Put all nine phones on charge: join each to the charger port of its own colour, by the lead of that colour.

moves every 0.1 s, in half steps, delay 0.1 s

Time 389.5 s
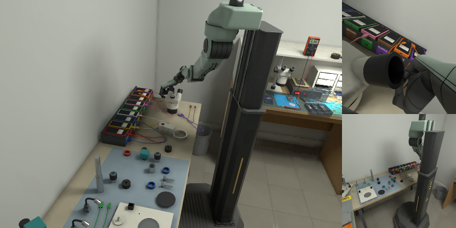C531 R499733698496599483402500519000t523547629i525562631m509553578r486551570e544648627

hold
hold
R500500498
hold
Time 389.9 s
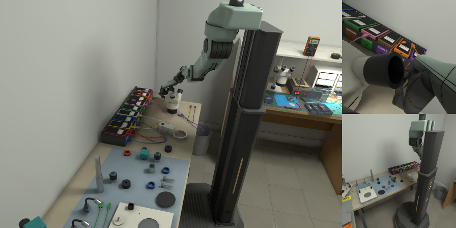C531 R499733698496599483402500519000t523547629i525562631m509553578r486551570e544648627

hold
hold
hold
hold
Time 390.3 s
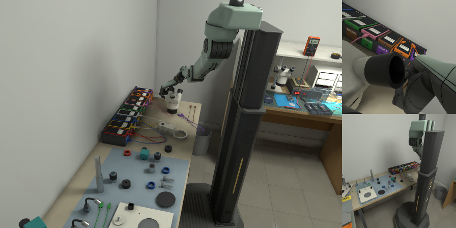C531 R499733698496599483402500519000t523547629i525562631m509553578r486551570e544648626

hold
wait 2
Rt500502498i501498497m500500502r500499502
Rt500497499i500504499m500498504r500498505
Rt500493500i499510500m499499504r500497508
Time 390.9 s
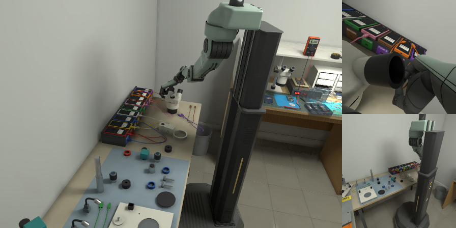C531 R499733698496599483402500519000t523546628i525563630m509553580r487550572e544648626

Rt499492500i498511500m499499509r500499508
Rt500495500m499501508
Rm500500503
Rm500501502
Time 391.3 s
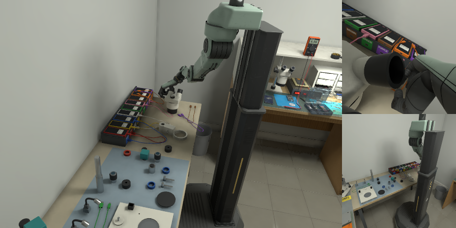C531 R499733698496599483402500519005t522539628i524574630m508553589r487549580e544648626

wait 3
R500490502
R497476505
R492460509
R488450508
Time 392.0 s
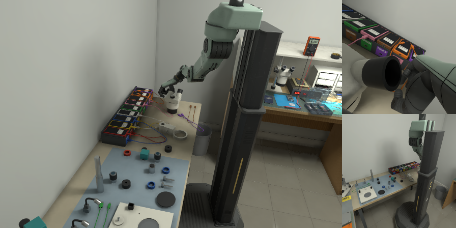C531 R499729699496599483402500520005t522539628i524574630m508553590r487549580e544649626

R482440509
R474434509
R468442506498514500500
R467456501498532502500
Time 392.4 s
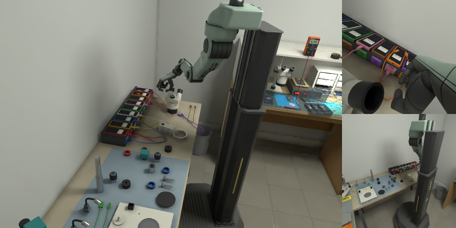C531 R494716701496599484402500521005t522539628i524574630m508553590r487549580e541650624

R468472496497546505500
R467486491498556508500
R468498487498562508500
R470502488497564505500
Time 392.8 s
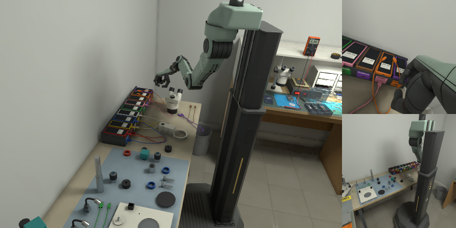C531 R487710700487598485417497555005t522539628i524575630m508553590r487549580e541663610

R470502488497564505500
R472502488499560506500
R474502489499556506500
R474500489499554506500
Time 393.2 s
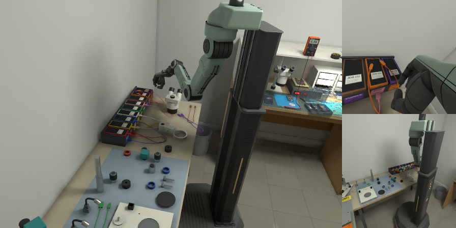C531 R480710698477597491451496587005t522539628i524575630m508553590r487549580e538671597

R472500488499554506500
R472502488499554504500
R474502489499552504500
R474502489499552506500
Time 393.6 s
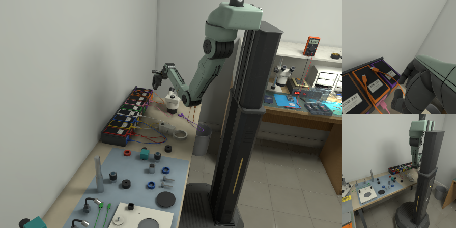C531 R474710696471596501491496599005t522539628i524575630m508553590r487549580e534674589

R472502488497554505500
R470502488497554504500
R466502489497554504500
R452516484497548504500
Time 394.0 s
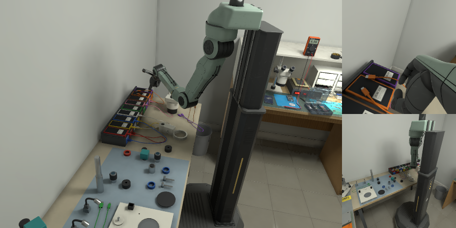C531 R468711694470595511526497596005t522539628i524575630m508553590r487549580e529673587

R437530479497540504500
R443532480500526502500
R460524486
R481514492
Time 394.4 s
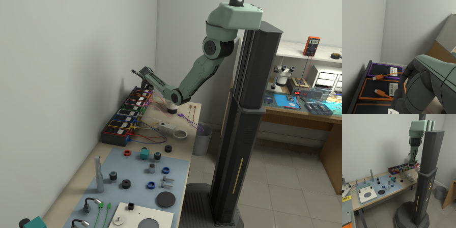C531 R456716690472594519554499584005t522539628i524575630m508553590r487549580e517668589

hold
hold
hold
R494512509498498500500
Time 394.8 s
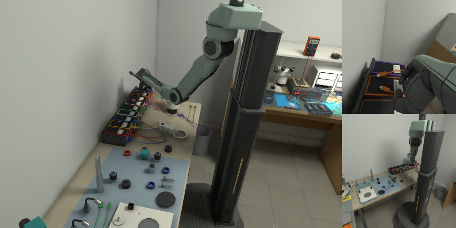C531 R454717689472594519554499584005t522539628i524575630m508553590r487549580e517668589

R489524516498496502500
R491528514500496502500
R494526507500496500500
R498522502
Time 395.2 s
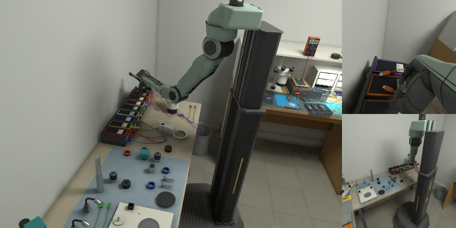C531 R453723692471594517552500586005t522539628i524575630m508553590r487549580e515666591

R500518500
R500512500
hold
hold
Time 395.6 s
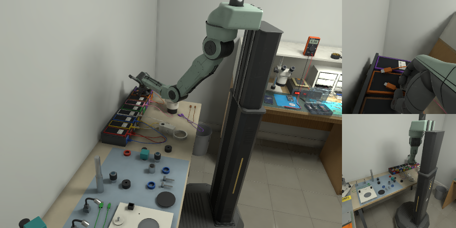C531 R452726692471594517551500586005t523539628i524574630m508553590r487549580e515666592

Rt500499501
hold
hold
R500504498t499499501
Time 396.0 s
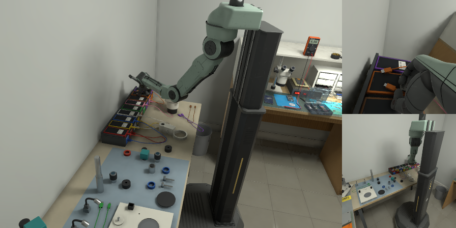C531 R452726692471594517551500586005t523539628i524574630m508553590r487549580e515666592

R500506500
hold
R500506498500500500500t499499502
hold
Ri500499501
Rt499499501
Rt500503500i501495500
Ri501495500
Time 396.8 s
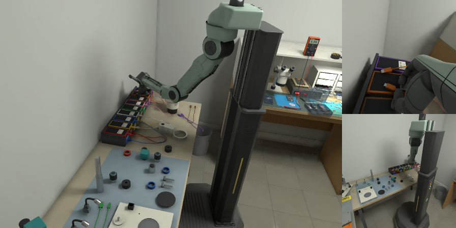C531 R452725692471594517551500586004t522540628i524573631m508553590r487549580e515666592

Ri501495500
Rt499502501i500495500
R502506500t499502501i500495500
Rt499503500i500495500
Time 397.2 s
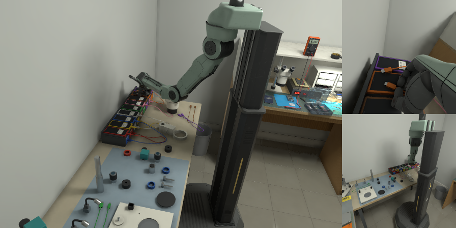C531 R452726692471594517551500586000t523543628i525566631m508553590r487549580e515666591

Rt499503500
Rt499503501
Rt500499501
Rt500501499i500498498m500500498r500500499
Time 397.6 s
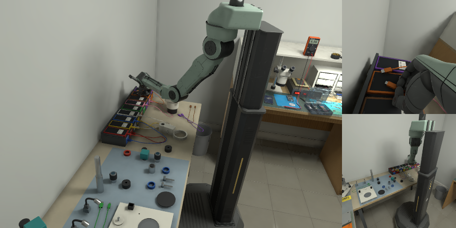C531 R452725692471594517551500586000t522546628i525564631m508553590r487549580e515666592

Rt501502498i501496497m500499496r500500496
R500506500t500503499i501496498
Rt500504499i501495498m500500496r500500496
Rt500505499m500500496r500500497
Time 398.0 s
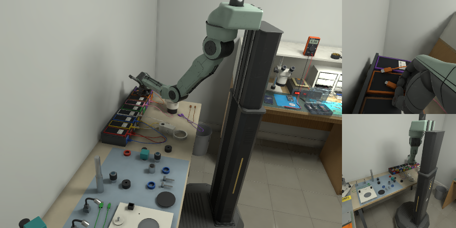C531 R452726692471594517551500586000t523545628i525563630m508552585r487549576e515666592

Rm500500496r500500497
Ri501495497m500500496r500501497
R500504500
R501492496m500500496r500501497
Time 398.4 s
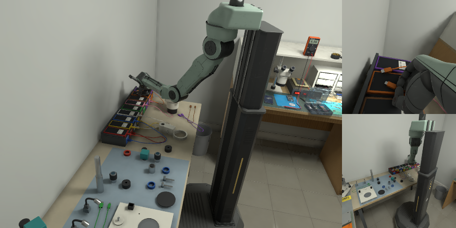C531 R452726692471594517551500586000t523545628i525563630m508552580r487550572e515666592

R505480495500498500500
R527478497500490498500t500504498i500496498m500501497r500501497
R557488499499484496500t500502499i500497499m500501499
R575496501499480496500m500501501r500501500
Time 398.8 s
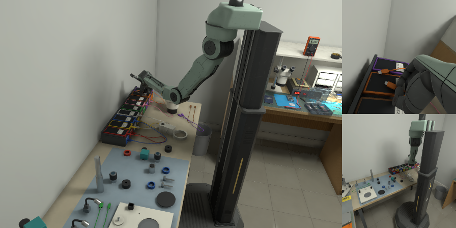C531 R459722691472595515545500589000t522545628i525563631m508553577r486551569e521670589

R577498503499478496500t501503498i501496498r500500501
R577500503499478496500m500500501
R573502503499478496500t501504498i501495497m500500499r500500499
R559510502498482498500t501505498
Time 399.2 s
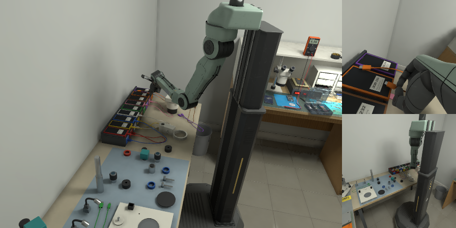C531 R476722692473596509529500596000t522545628i525563631m508553578r487551569e533675584

R540518502498488498500t501506498m500501498
R518526502498494498500r500501499
R500526502i501494497
R494516501t500505497i501495497
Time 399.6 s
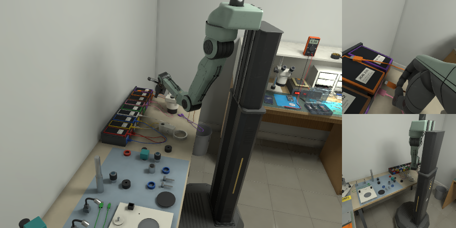C531 R481727692473596506523500597000t523545629i525563631m508554576r486552568e536676583

Rt500503498i501497498
Rt500502499m500499502r500499502
Rm500499503r500499503
Rm500499503r500499503
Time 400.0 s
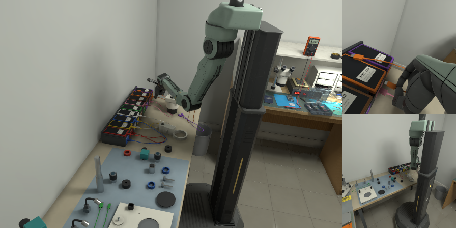C531 R480728692473596506524500597000t522545629i526563631m508553578r487551569e535676583

Rm500500502r500499502
hold
hold
R498500502499498496500
R494498501495494493500
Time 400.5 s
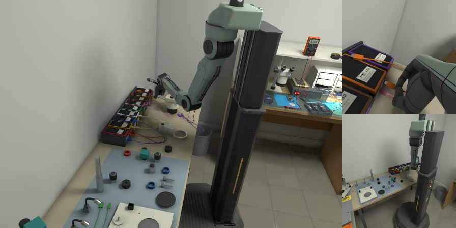C531 R480728692474596506524500597000t522545629i526563631m508553580r487550571e535676584

R489498502495496495500
R489500502
R489500502
R492500500
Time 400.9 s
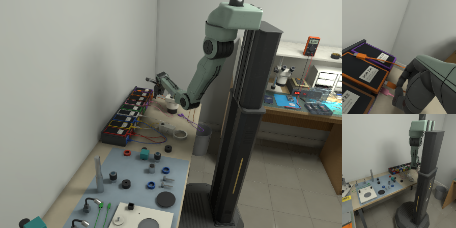C531 R478728692477597503522502598000t522545629i526563631m508553580r487550571e533674586

R494500501
hold
hold
Rt500504498
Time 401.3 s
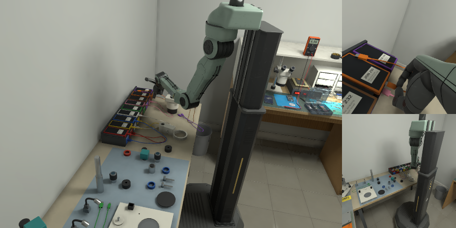C531 R477728692477597503522502598000t522545629i526563631m508553580r487550571e533674586

Ri500496498r500500499
Rt501505498m500500498r500501498
R500500500500500498500t501503499i500497499m500500499
Rr500500501
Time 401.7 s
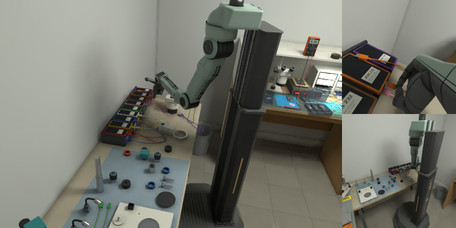C531 R477728692477597503521502598000t522545629i525563631m508553579r487551570e533674586

Ri501497498m500500502
hold
hold
R494498499
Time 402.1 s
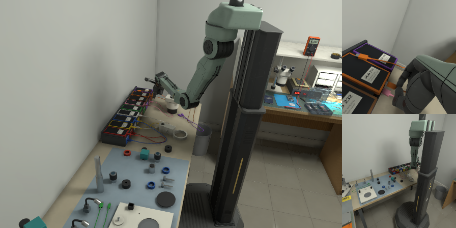C531 R477728692477597503521502598000t522545629i525563631m508553580r487550571e532674586

R490498500t501504498i501495497
R485498501t501505497i501494496m500500498r500501498
R483498503t501507497i501493496m500500497
R483496503t501508496i501492495m500500497r500501497
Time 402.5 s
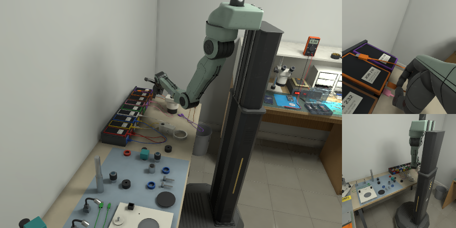C531 R477728693478597503522502598000t522545629i525563631m508554579r487551570e532674587

Ri502491495m500500498
R488500500500498500500t501509495i502489493
Rt502510495m500501499
hold
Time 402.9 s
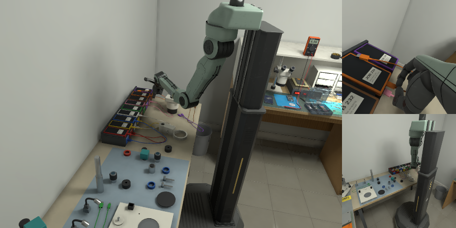C531 R477728693478597503522502598000t522545629i530563632m508554576r487552568e532674587

Rt501512494
R478496500
R476496499
R474496499
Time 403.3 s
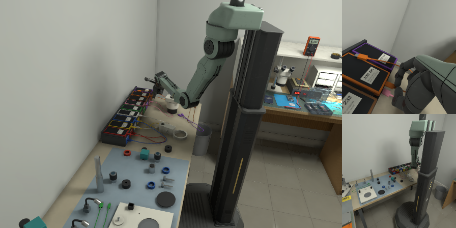C531 R477728693478597503522502597000t523544629i531563632m508554576r487552568e532674587

hold
hold
R482496498t501511495i496490494m500499501
R491498496t500504497i495499496m500498505r500498505
